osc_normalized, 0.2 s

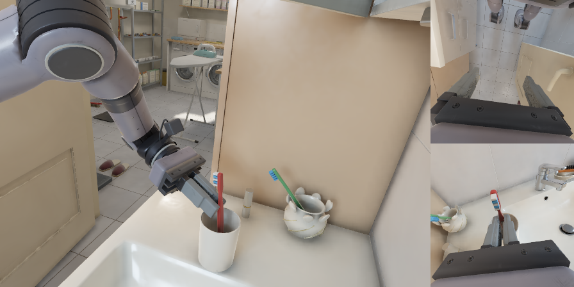R 315 -628 120, -25 -89 -38, -96 27 -1, 11. L 340 -35 339, 0 0 -100, 0 100 0, 94. Camera -85 -742 427, 87 27 -41, 34 -94 10

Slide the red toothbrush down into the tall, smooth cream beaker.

[0.000, 0.000, -0.011, 0.000, 0.000, 0.000, 0.37, 0.000, 0.000, 0.000, 0.000, 0.000, 0.000, -1.00]
